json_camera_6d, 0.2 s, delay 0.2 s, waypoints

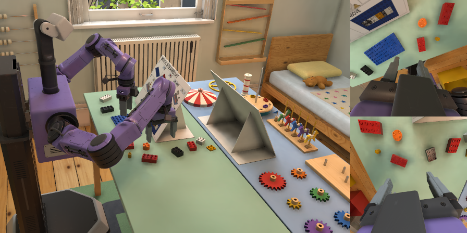R -57 79 1384, -6 87 49, 90 -17 40, 94. L -213 -30 1497, -7 86 50, -24 47 -85, 50. Base. Camera 889, 6 -87 -50
{"right": {"position": [-0.057, 0.079, 1.384], "rotation": [-0.432, -0.469, 0.770, 0.900, -0.166, 0.403], "gripper": 0.094}, "left": {"position": [-0.213, -0.030, 1.497], "rotation": [0.967, 0.177, -0.181, -0.245, 0.471, -0.848], "gripper": 0.050}, "base": [0.000, 0.000, 0.000]}

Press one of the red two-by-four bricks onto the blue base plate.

{"right": {"position": [-0.057, 0.079, 1.384], "rotation": [-0.424, -0.471, 0.774, 0.903, -0.159, 0.398], "gripper": 0.094}, "left": {"position": [-0.209, 0.055, 1.483], "rotation": [0.996, 0.024, 0.087, 0.064, 0.498, -0.865], "gripper": 0.050}, "base": [0.001, 0.000, 0.000]}
